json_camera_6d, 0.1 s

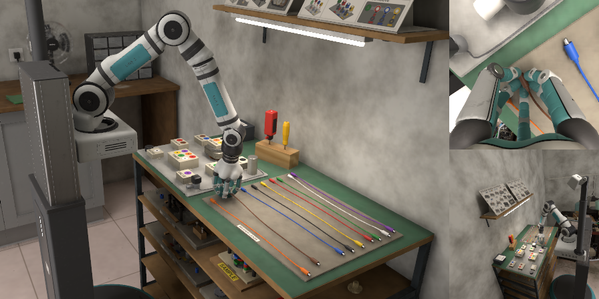R 1 162 1684, -13 85 51, 55 49 -67, 20, tips 0 -22 147, 13 -4 147, 10 13 147, -10 13 147, -13 -4 147. Base. Camera 817, 2 -92 -38
{"arm": {"position": [0.001, 0.162, 1.684], "rotation": [0.823, -0.196, 0.534, 0.553, 0.491, -0.673], "gripper": 0.020, "thumb": [0.000, -0.022, 0.147], "index": [0.013, -0.004, 0.147], "middle": [0.010, 0.013, 0.147], "ring": [-0.010, 0.013, 0.147], "little": [-0.013, -0.004, 0.147]}, "base": [0.000, 0.000, 0.000]}

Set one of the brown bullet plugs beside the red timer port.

{"arm": {"position": [0.000, 0.159, 1.684], "rotation": [0.823, -0.196, 0.534, 0.553, 0.491, -0.673], "gripper": 0.015, "thumb": [0.000, -0.016, 0.144], "index": [0.004, -0.001, 0.141], "middle": [0.005, 0.006, 0.142], "ring": [-0.004, 0.006, 0.142], "little": [-0.003, -0.001, 0.141]}, "base": [0.000, 0.000, 0.000]}
